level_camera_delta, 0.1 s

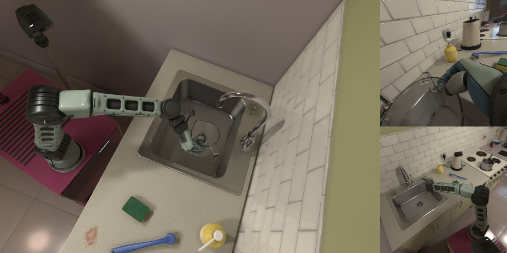R 163 917 327, 80 60 -7, -8 -1 -100, 0, tips 13 33 104, 17 43 105, 4 44 105, -11 41 102, -24 40 92. Camera 1997, 11 90 42, 99 -12 0

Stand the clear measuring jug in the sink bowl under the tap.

R503509504500500500500t505528485i500483491m500493496r501495498l500501500
